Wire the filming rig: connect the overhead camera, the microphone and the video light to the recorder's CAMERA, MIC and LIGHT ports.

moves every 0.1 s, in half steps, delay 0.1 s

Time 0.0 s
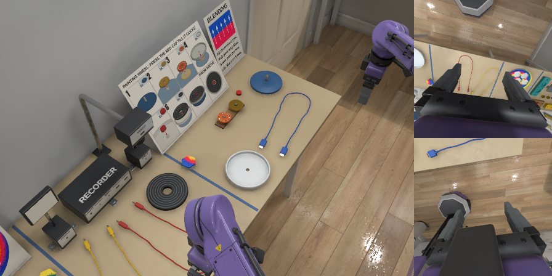C552 R621736475500600500555500584094e623658394 L496714326500600500445500417094e536661252

hold
B504500500
B513500500
B525500500
B538500500
B549500500
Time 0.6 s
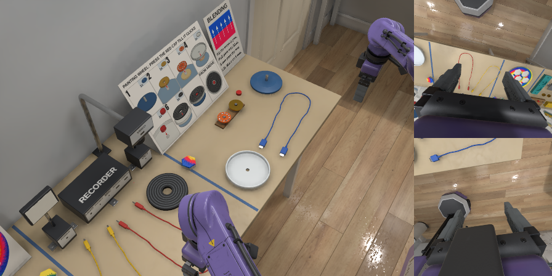C552 R616736478500600500555500584094e619658397 L491714329500600500445500417094e531661255

B558500500
B564500500
B568500500
B568500500
B565500500
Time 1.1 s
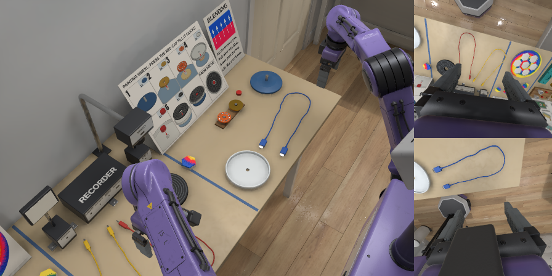C552 R589736496500600500555500584094e594658413 L464714347500600500445500417094e507661271

B560500499
B552500499
B542500500
B529500500
B516500500
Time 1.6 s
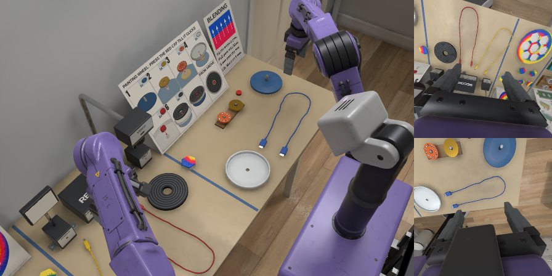C552 R566737511500600500555500584094e570658429 L441715363501600500445500417094e482661287

hold
hold
hold
hold
hold
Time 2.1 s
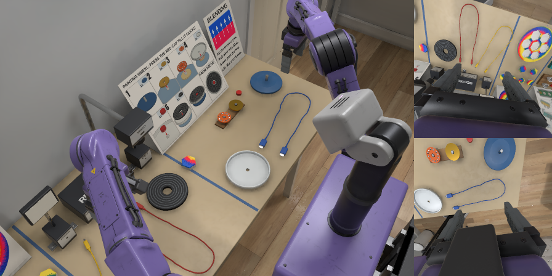C552 R565736512500600500555500584094e567658431 L440714363500600500445500417094e479661289

hold
L504502504503498497500
L513510513508496491500
L522522529518490481500e490508499
R500500500 L532536548528482469500e486512497
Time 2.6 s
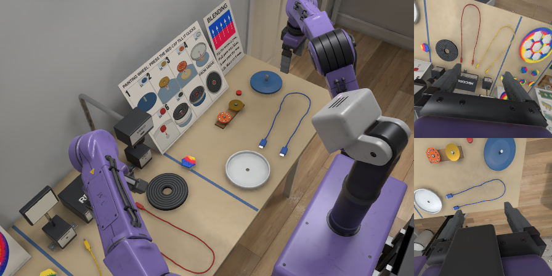C552 R565736512500600500555500584094e567658431 L441715365504600503446505416094e478662289

L539542569539472457500e480518497
L545544586547460446500e476524496
L542538603556448437500e470532493
L530530613561434429500e466536492
L503524617564420423500e463542489
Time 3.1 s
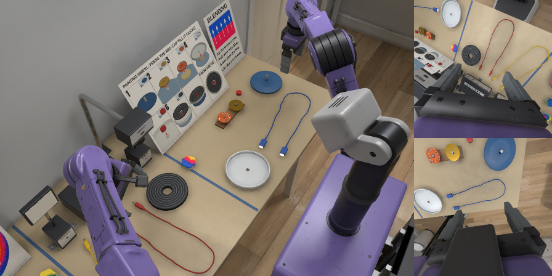C552 R565736512500600500555500584094e567658431 L449723381531588536477544413094e474666289

L467520614563404419500e462546488
L428524600556390417500e462550485
L386538576547378417500e462552482
L352562543534368419500e463554481
L332594503522364421500e467554479
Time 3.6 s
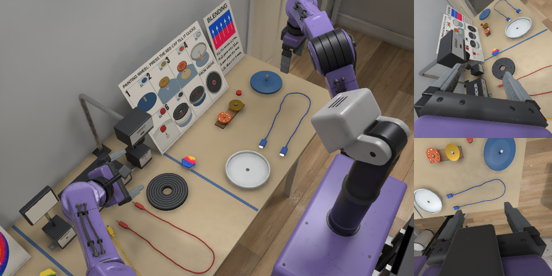C552 R565736512500600500555500584094e567658431 L439727399529553580551562441094e468673288

L326628464509364422500e470554479
L338654428498368425500e474552481
L360674397488376429500e477548480
L391680380479388435500
L423672372475402442500
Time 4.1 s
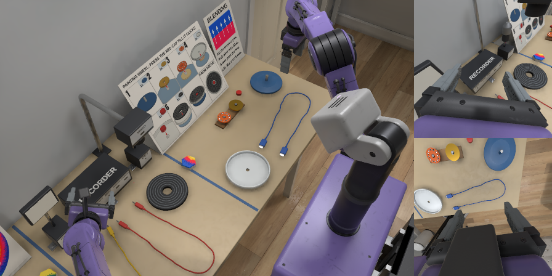C552 R565736512500600500555500584094e567658431 L409752391478548585596524511094e463682285

L453654376474418449500
L476628393477434458500
L491596418481452468500e494518494
L497560446487470479500e497510494
Le499504499
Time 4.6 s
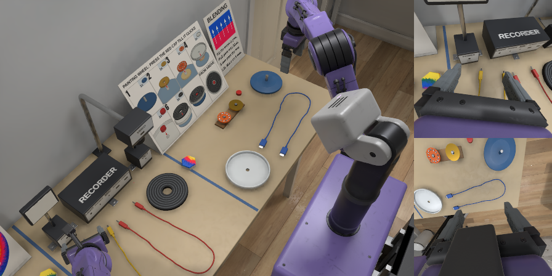C552 R565736512500600500555500584094e567658431 L401778371460568562585501553094e460689282

L501514487
hold
hold
hold
L496516513500500500460
L493532527500500500460
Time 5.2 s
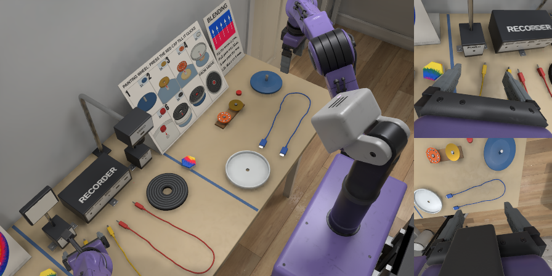C552 R565736512500600500555500584094e567658431 L401780368460571558582500557094e460689281

L491552535500500500460
L488562536500500500473
L489560526
L492550514
L496532507
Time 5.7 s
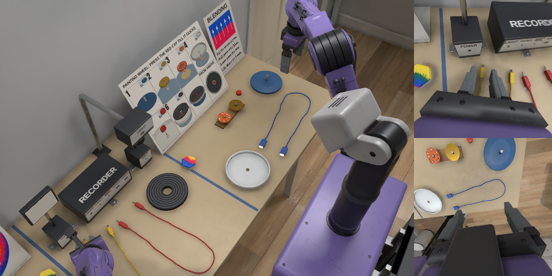C552 R565736512500600500555500584094e567658431 L400789374460571558582500557031e457698286

L499516501
hold
L500502500500500500469
hold
L500500500
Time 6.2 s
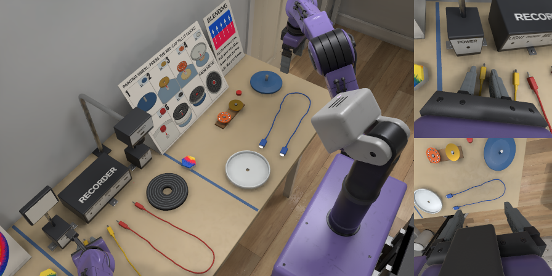C552 R565736512500600500555500584094e567658431 L399793374460571558582500557023e456702286

hold
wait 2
L501484496500492500500
L500470492500482500500
L494462486500464500500
L484462482500448500500
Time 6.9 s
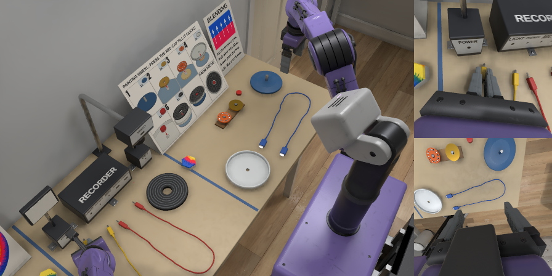C552 R565736512500600500555500584094e567658431 L399792374458571557581500559012e456703284

L473468482500448503500
L464476488501458504500
L469484495500474503500
L479492499
L489496500
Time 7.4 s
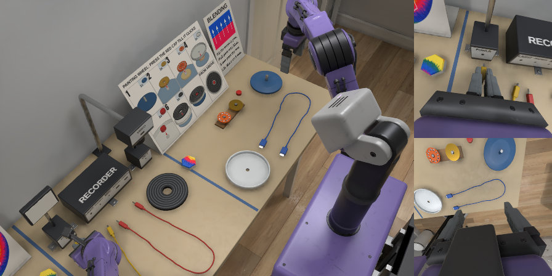C552 R565736512500600500555500584094e567658431 L395786371444571543561500579012e456704282

hold
L499500501
hold
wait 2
L494498503
L489498506501500499500
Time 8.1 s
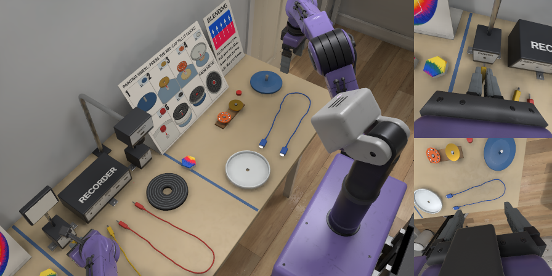C552 R565736512500600500555500584094e567658431 L393786372443571542559501581012e456704283

L485498510
L483500512
L483500514
L482500513
L482498513
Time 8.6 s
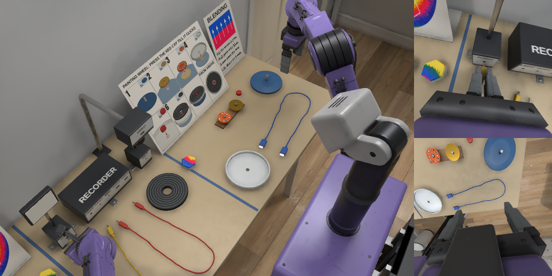C552 R565736512500600500555500584094e567658431 L391786373443571542559500581012e455704286

L480500514
L478500517
L475500517
L476500516
L482500513
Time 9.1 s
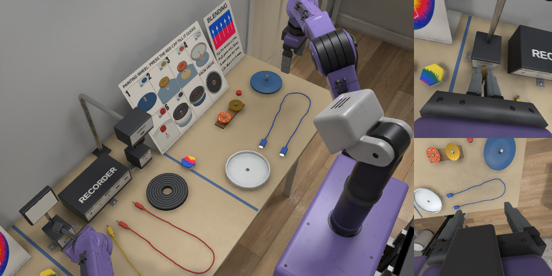C552 R565736512500600500555500584094e567658431 L389786375444572542559500581012e455704289

L494500503
R497502503 L503500497
L506500497
R499500501 L506500497
hold
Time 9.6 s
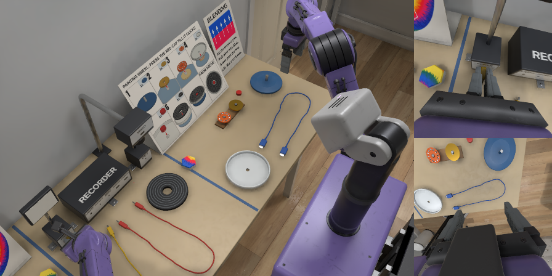C552 R565736512500600500555500584094e567658431 L388786375443571542559500581012e455704289

hold
R500500500
hold
L504500499500500500516
hold
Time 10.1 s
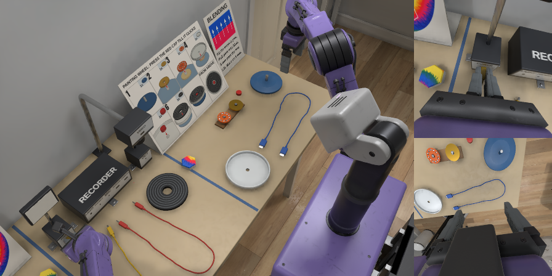C552 R565736512500600500555500584094e567658431 L388786375443571542559500581013e455705288

hold
hold
L503498497
L520486488500502500500
L544474481500504500500
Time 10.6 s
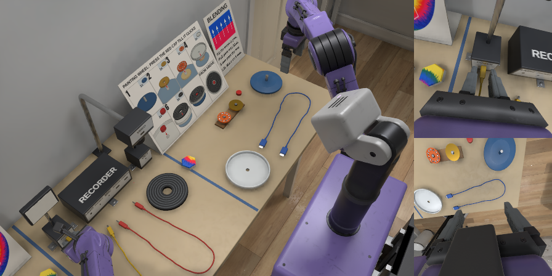C552 R565736512500600500555500584094e567658431 L389786375443571542559500581028e455705288

L579468491499520499503
L609468506499536499500
L626478528499550499500
L628486541500554500500
L609494543500544500500
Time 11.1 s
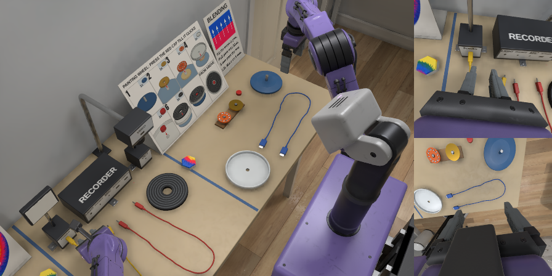C552 R565736512500600500555500584094e567658431 L405780375451571551572500569031e457701279

L585498536501530499500
L557498525
L533500515
hold
hold
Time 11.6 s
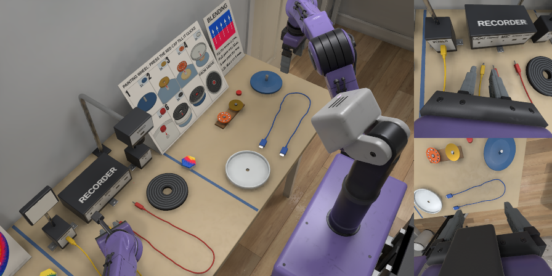C552 R565736512500600500555500584094e567658431 L419780380460571558583500556031e458699277

hold
hold
L493516510
L486534520
L481554529499500501500
L481566529
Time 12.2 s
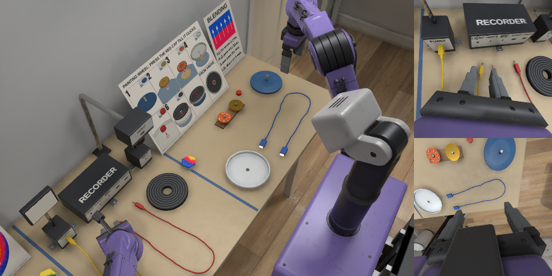C552 R565736512500600500555500584094e567658431 L418782382461571559583499556031e457700279

L486562523
L492550514
L496532507
hold
hold
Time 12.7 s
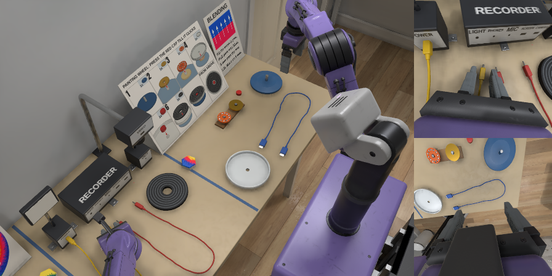C552 R565736512500600500555500584094e567658431 L416792386460571558583500556031e455707286

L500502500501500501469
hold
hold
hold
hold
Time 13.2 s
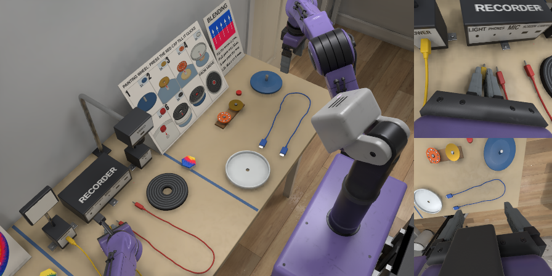C552 R565736512500600500555500584094e567658431 L416793386460570558583500556012e455708286

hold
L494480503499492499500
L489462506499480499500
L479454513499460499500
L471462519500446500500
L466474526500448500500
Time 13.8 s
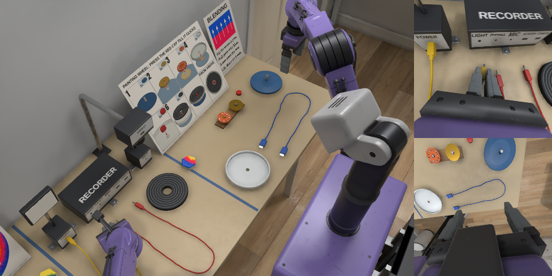C552 R565736512500600500555500584094e567658431 L414789387456571555578500563012e455706287

L464484529500460500500
L472490526500476500500
L479494519
hold
hold
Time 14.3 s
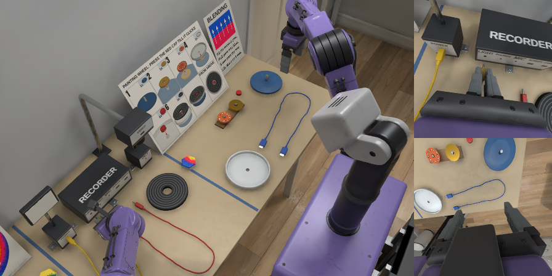C552 R565736512500600500555500584094e567658431 L408786391444571542560500580012e455706296

hold
hold
L494500503501500501500
L489500509503498503500
L483500512
L482500513
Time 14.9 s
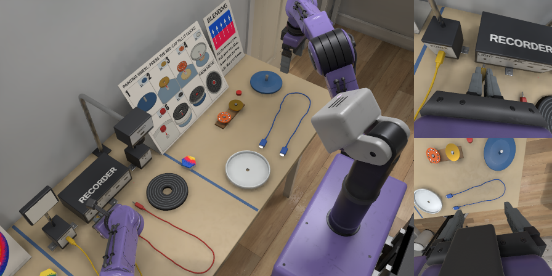C552 R565736512500600500555500584094e567658431 L407786392443571542559500580012e454706298

L480500514
L480498514
L480498514
L480498514
L476498516
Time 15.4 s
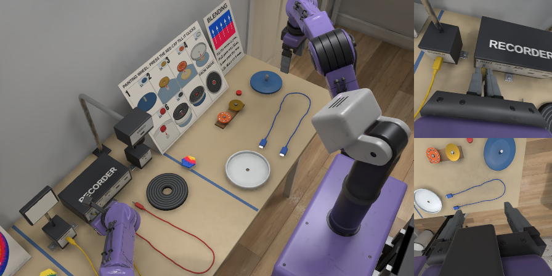C552 R565736512500600500555500584094e567658431 L404786395443570542559500581012e455707300

L472500520
L471500519
L473500516
R494504506 L485500510
L494500503
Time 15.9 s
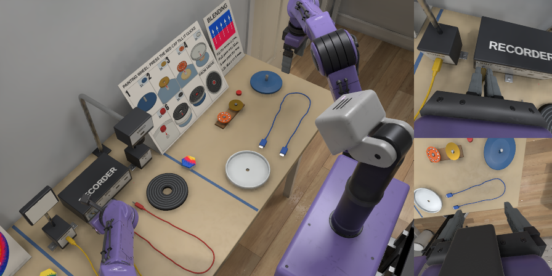C552 R566736511500600500555500584094e567658431 L403786395444572541559500581012e455707302

L496500501
R494502503 L496500501
hold
hold
hold
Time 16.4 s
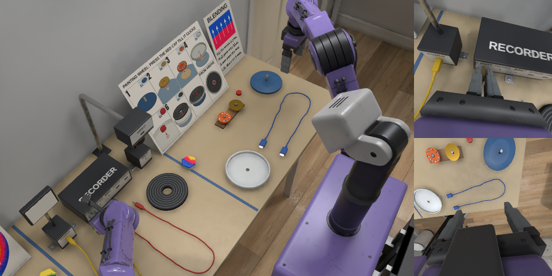C552 R565736512500600500555500584094e567658431 L403786395443571542559500581012e454707301

L497498503497502494500
L499498501491502489500
L497496500488500483500
L497496500487500485500e505482524
L494498503491500489500
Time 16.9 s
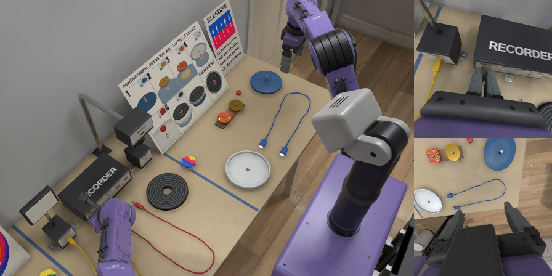C552 R565736512500600500555500584094e567658431 L403785395448576539559500581012e455706302

L490498507
L486500509
L482500513
L478500514
L476500516
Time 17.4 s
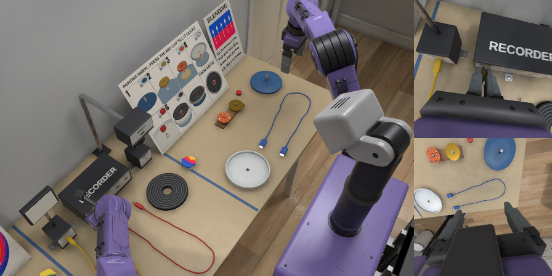C552 R565736512500600500555500584094e567658431 L403785395451580536559500581012e455705305

hold
L485500510
L493500504
L500500497
L503500497
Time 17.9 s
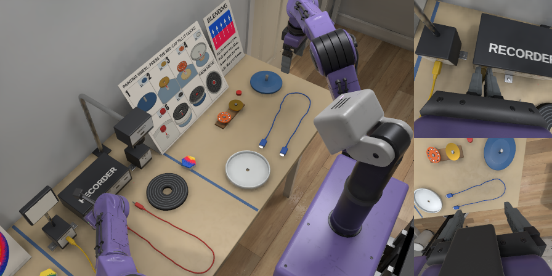C552 R565736512500600500555500584094e567658431 L402785396452580536559500581012e456705306

L503500497
hold
hold
hold
L501500499500500500516
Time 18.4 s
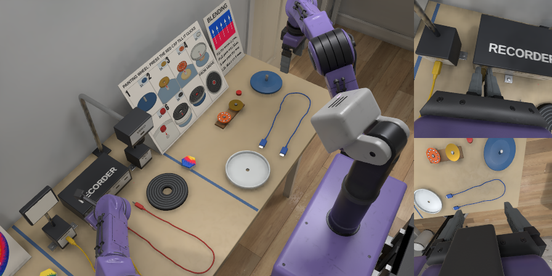C552 R565736512500600500555500584094e567658431 L402785396450579537559500580012e455704305

hold
hold
hold
L503498497
L518486487
L539476477500500500503
